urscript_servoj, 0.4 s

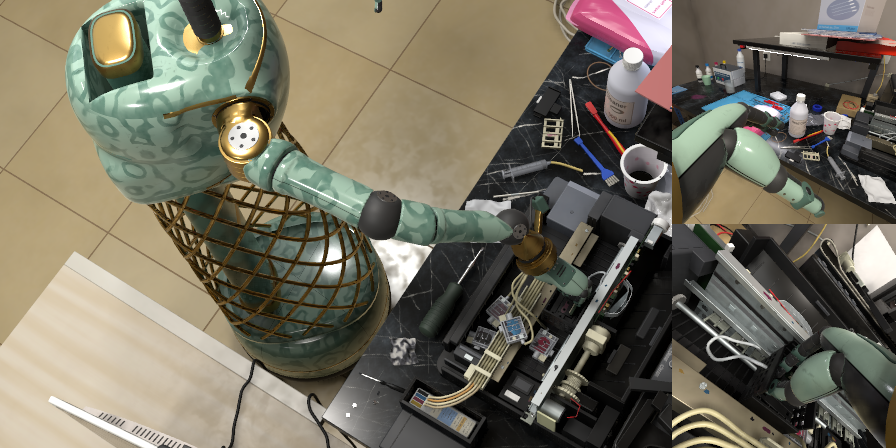R joints 89 46 52 53 69 40 -100, 512 -432 89, 4 -3 -100, 66 -75 5, 1, tips 14 30 105, 15 49 105, 5 37 53. L joints 141 66 40 143 46 31 -54, 370 80 293, 10 -74 -67, -99 -10 -3, 81, tips 13 10 103, 18 -89 104, 3 -89 105. Torso joints 692. Camera 278 -1038 1772, -6 44 -89, 97 -19 -16
servoj([1.5516, 0.8102, 0.9017, 0.9170, 1.2018, 0.6925, -1.7514]) # right
rq_move(252) # right
set_thumb([0.014, 0.030, 0.105]) # right
set_index([0.015, 0.049, 0.105]) # right
set_middle([0.005, 0.037, 0.053]) # right
servoj([2.4659, 1.1518, 0.6996, 2.4993, 0.7969, 0.5394, -0.9345]) # left
rq_move(0) # left
set_thumb([0.013, 0.010, 0.103]) # left
set_index([0.018, -0.089, 0.104]) # left
set_middle([0.003, -0.089, 0.105]) # left
set_torso([0.692])

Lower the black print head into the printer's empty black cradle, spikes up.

servoj([1.5112, 0.7878, 0.9019, 0.8761, 1.2069, 0.6650, -1.7445]) # right
rq_move(255) # right
set_thumb([0.015, 0.041, 0.101]) # right
set_index([0.015, 0.038, 0.101]) # right
set_middle([0.005, 0.037, 0.054]) # right
